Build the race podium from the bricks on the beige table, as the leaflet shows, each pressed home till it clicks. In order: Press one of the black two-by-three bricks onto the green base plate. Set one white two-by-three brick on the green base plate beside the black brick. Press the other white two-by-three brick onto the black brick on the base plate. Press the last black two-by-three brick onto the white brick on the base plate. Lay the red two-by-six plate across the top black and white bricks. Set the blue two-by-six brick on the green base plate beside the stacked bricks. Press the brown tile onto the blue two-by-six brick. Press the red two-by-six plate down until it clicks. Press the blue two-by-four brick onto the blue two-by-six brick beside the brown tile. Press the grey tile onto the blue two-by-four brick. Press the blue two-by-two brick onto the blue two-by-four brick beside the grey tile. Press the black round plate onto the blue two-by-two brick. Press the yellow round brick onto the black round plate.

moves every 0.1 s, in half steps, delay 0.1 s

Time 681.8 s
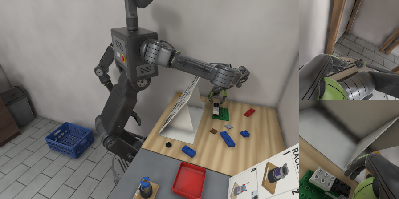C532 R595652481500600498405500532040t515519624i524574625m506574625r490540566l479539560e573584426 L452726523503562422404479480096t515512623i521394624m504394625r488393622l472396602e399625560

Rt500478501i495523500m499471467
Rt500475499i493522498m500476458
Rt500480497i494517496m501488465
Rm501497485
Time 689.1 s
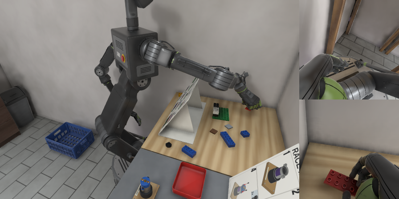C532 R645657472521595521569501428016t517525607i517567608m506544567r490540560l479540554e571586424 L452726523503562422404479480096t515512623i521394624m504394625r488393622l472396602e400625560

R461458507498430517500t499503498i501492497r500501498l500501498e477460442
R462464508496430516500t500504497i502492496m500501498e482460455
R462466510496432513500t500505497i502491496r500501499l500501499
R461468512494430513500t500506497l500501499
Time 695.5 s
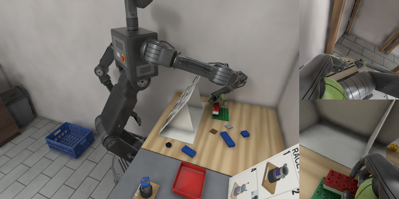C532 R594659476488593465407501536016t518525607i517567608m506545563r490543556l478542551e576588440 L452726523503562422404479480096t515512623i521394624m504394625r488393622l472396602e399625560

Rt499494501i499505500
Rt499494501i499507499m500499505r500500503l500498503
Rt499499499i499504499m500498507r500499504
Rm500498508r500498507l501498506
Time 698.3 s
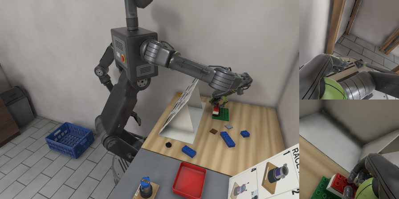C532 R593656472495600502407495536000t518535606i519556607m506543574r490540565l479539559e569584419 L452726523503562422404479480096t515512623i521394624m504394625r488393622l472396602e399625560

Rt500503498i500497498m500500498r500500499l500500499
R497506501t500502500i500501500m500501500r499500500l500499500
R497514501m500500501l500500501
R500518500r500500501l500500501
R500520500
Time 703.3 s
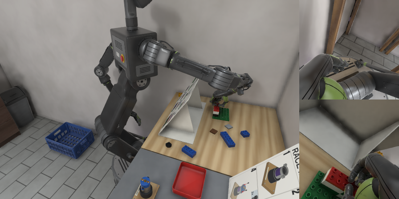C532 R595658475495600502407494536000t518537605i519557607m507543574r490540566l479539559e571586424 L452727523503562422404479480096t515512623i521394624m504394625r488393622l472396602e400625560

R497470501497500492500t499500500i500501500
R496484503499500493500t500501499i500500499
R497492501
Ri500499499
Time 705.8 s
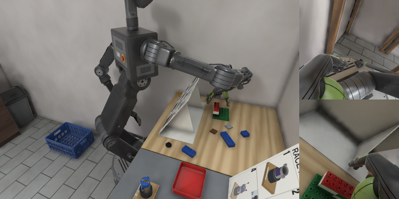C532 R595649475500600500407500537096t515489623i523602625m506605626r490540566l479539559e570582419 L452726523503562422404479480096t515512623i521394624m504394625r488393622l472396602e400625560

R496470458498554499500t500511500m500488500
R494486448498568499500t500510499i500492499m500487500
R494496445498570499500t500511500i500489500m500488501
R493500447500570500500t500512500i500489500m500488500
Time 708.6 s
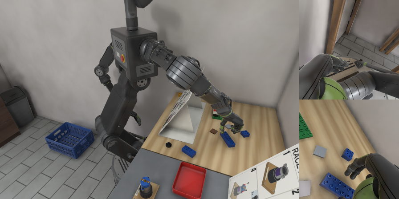C532 R590655416495600499599505514043t515518624i523576626m507576625r490540566l478539560e521557378 L452726523503562422404479480096t515512623i521394624m504394625r488393622l472396602e400625560

R508548497
R503540499
R499522502
hold
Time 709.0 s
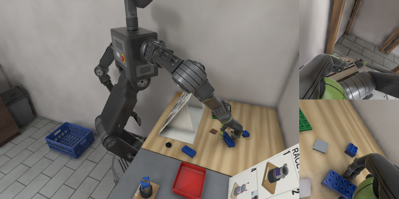C532 R591664415495600499599505512043t515518624i523576626m507576625r490540566l478539560e527562380 L452726523503562422404479480096t515512623i521394624m504394625r488393622l472396602e400625560

hold
hold
hold
hold
R503500504
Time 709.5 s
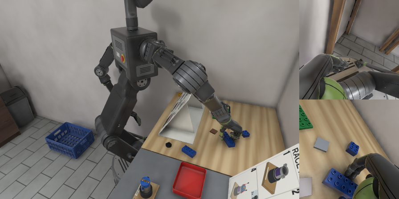C532 R591665415495600499599505512043t515518624i523576626m507576625r490540566l478539560e527562380 L452726523503562422404479480096t515512623i521394624m504394625r488393622l472396602e400625560

hold
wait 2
Rt500505501i500495500m500495500
hold
Rt500505500i500494500m500495500
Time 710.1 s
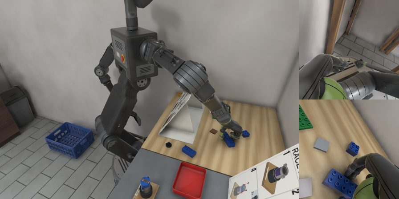C532 R591665415495600499599505512042t515518624i523575626m507575625r490540566l478539560e527562380 L452726523503562422404479480096t515512623i521394624m504394625r488393622l472396602e400625560

Rt500505500i500494500m500495500
Rt500505500i500494500m500495500
Ri500494500m500495500
Rt500501500i500498500m500499500
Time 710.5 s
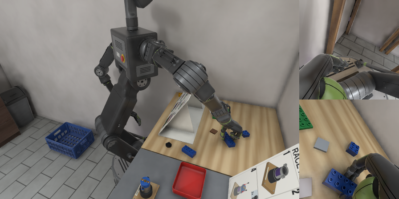C532 R591665415495600499599505512029t515524625i524568626m507569625r490540566l478539560e527562380 L452726523503562422404479480096t515512623i521394624m504394625r488393622l472396602e400625560

Rt501514497i499493498m499495498r500500498l501500499
Rt502526492i498488496m499490496r500500497l501500497
Rt504535487i498483494m499485494
R503488504t504533487r500500497l501500497
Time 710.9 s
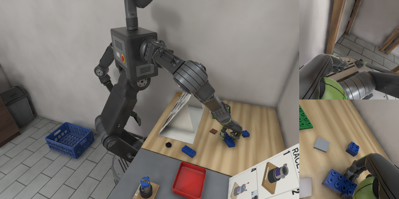C532 R591665415495600499599505512027t515525625i523566626m506567625r490540565l479539559e527562380 L452726523503562422404479480096t515512623i521394624m504394625r488393622l472396602e400625560

R503470504t504533487i498482494m500484493r500500497l501500497
R503446508500502500500
R508426520500506500500i497481494r500500497l500500498
R516428544500510500500l500500498
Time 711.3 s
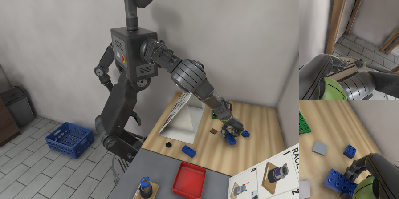C532 R592659415495600500599505511025t515526624i524566626m507567625r491540561l480539555e524560379 L452726523503562422404479480096t515512623i521394624m504394625r488393622l472396602e400625560

R526450573499516502500r499500497l500500498
R533472592499522502500
R536484598500524500500r500501498l500501498
R535486600500524500500
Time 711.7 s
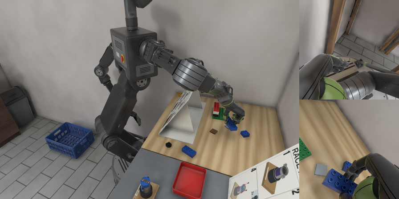C532 R596648429494600500600506500025t515526624i524566626m507567625r490540558l479539553e529561381 L452726523503562422404479480096t515512623i521394624m504394625r488393622l472396602e400625560

R533486599500524500500
R533486599500524500500r499501499l500501499
R533486599500524500500
R532490598500522500500
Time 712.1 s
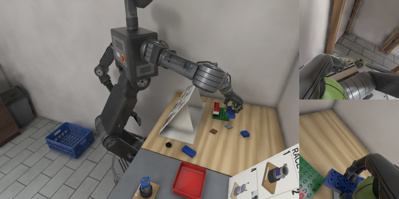C532 R604646449494600502598506482025t515526624i524566626m507567625r490541557l479541551e547568390 L452726523503562422404479480096t515512623i521394624m504394625r488393622l472396602e400625560

R531500591500522500500r500502499l500501500e578524581
R524514572500516500500
R513528542500508500500
R504528515500504500500
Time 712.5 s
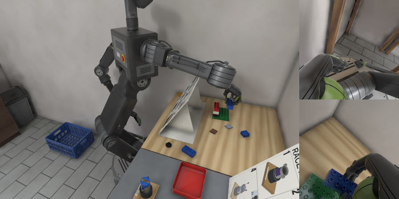C532 R610646468494600503594507467025t515526624i524566626m507567625r490543556l478542551e563574406 L452726523503562422404479480096t515512623i521394624m504394625r488393622l472396602e399625560

hold
hold
hold
hold
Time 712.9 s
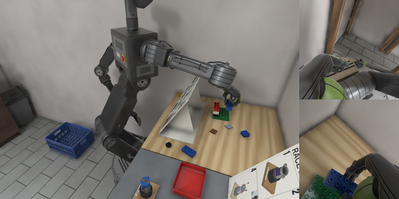C532 R610650470494600503594507465025t515526624i524566626m507567625r490543556l478542551e565576409 L452726523503562422404479480096t515512623i521394624m504394625r488393622l472396602e399625561

R498514499500502496500
R499528497499504493500
R499540497
R500544500
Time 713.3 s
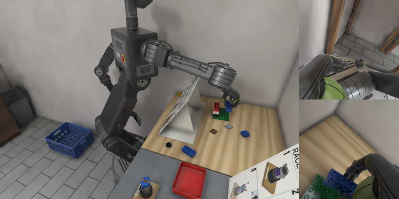C532 R610653470497600503593504464025t515526624i524566626m507567625r490543556l478542551e565577409 L452726523503562422404479480096t515512623i521394624m504394625r488393622l472396602e399625560

R497542501
R496532503
R497518501
hold
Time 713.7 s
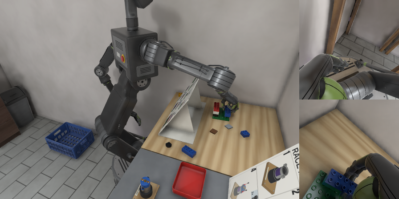C532 R610661470497600503593504464025t515526624i524566626m507567625r490543556l478542551e566581411 L452726523503562422404479480096t515512623i521394624m504394625r488393622l472396602e399625560

R499498502
hold
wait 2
R501502503
R499506502t505532487
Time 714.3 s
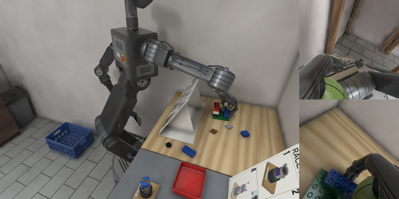C532 R610662470497600503593503464025t515526624i524566626m507567625r490543556l478542551e566581411 L452726523503562422404479480096t515512623i521394624m504394625r488393622l472396602e399625560

hold
hold
R500498500
R500494500
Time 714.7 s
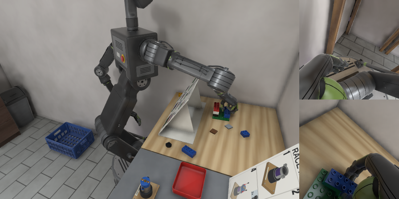C532 R610663470498600503593503464025t515526624i524566626m507567625r490543556l478542551e566582412 L452726523503562422404479480096t515512623i521394624m504394625r488393622l472396602e399625560

hold
R501496503
hold
hold
R500502500
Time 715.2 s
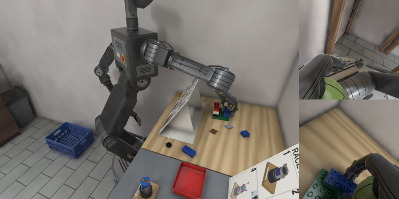C532 R610662470497600503593504464025t516526624i523567626m507567625r490543556l478542551e566581411 L452726523503562422404479480096t515512623i521394624m504394625r488393622l472396602e399625560

R500506500500498500500
hold
hold
R499498502
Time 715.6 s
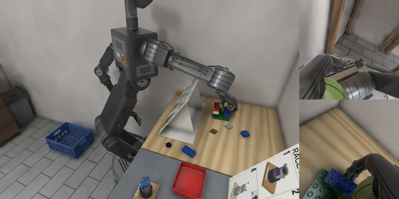C532 R610663470498600503593503465025t516526624i523567626m507567625r490543556l478542551e565582411 L452726523503562422404479480096t515512623i521394624m504394625r488393622l472396602e399625560

R499494502
hold
hold
hold
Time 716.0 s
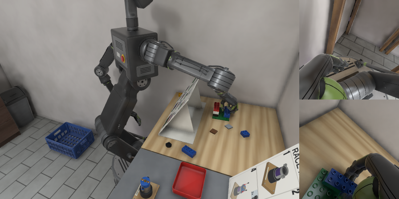C532 R610662470497600503593504465025t516526624i523567626m507567625r490543556l478542551e565581411 L452726523503562422404479480096t515512623i521394624m504394625r488393622l472396602e399625560

hold
hold
R500498500
hold
hold
Rt503532488i498481493m498484494
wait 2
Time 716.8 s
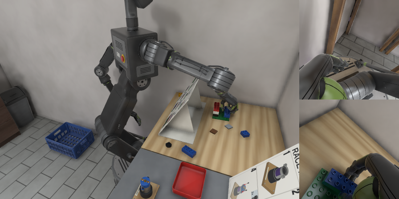C532 R610662470497600503593504465025t516526624i524566626m506567625r490543556l478542551e565581411 L452726523503562422404479480096t515512623i521394624m504394625r488393622l472396602e399625560

R499502502501500498500
R499506502
hold
hold
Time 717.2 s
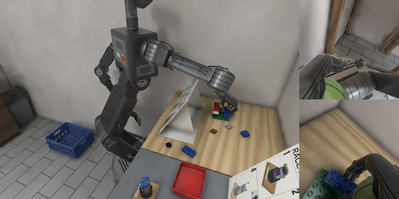C532 R610663470498600503593503465025t516526624i524566626m506566625r490543556l478542551e565582411 L452726523503562422404479480096t515512623i521394624m504394625r488393622l472396602e399625560

R500508500
R500516500e504500506
R497524501
R497530501
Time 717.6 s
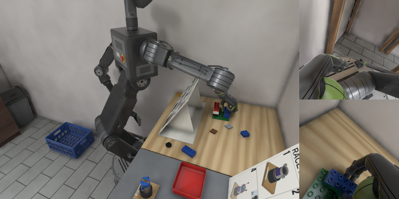C532 R610663470499600504593502464025t515525624i524565625m506566625r490543556l478542551e566582411 L452726523503562422404479480096t515512623i521394624m504394625r488393622l472396602e399625560

R497528501499498502500
hold
R496512500
R496502500
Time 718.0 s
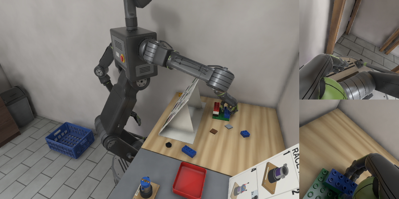C532 R610664470500600504594502465025t515525624i524565625m505565624r490543556l478542551e566582412 L452727523503562422404479480096t515512623i521394624m504394625r488393622l472396602e400625560

R497500501
hold
hold
Rt501518496i499492498m500493498
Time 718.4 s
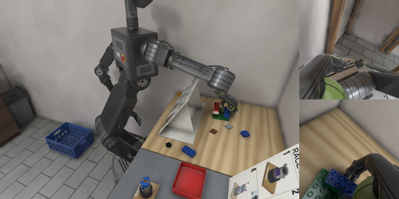C532 R610664470499600503594502465025t516525624i524565625m506565624r490543556l478542551e566581411 L452726523503562422404479480096t515512623i521394624m504394625r488393622l472396602e400625560

Rt499500500i500499500m500499500
Rt500498500i500502500m500502500
Rt500496500i500504500m500504500
Rt500495499i500507500m500507500r500499502l500499501
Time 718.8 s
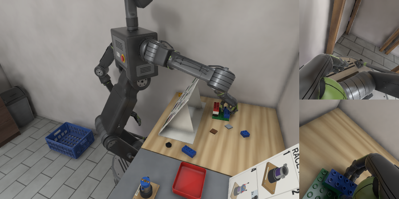C532 R610664470499600503594503465030t515522625i524567625m506567625r490543556l478542551e566581411 L452726523503562422404479480096t515512623i521394624m504394625r488393622l472396602e400625560

Rt500497499i500507500m500507500r500497503l500500503
Rt500499500i500504500m500504500r500498506l500499503
Rt500501500i500501500r500499504l501498506
R499490502
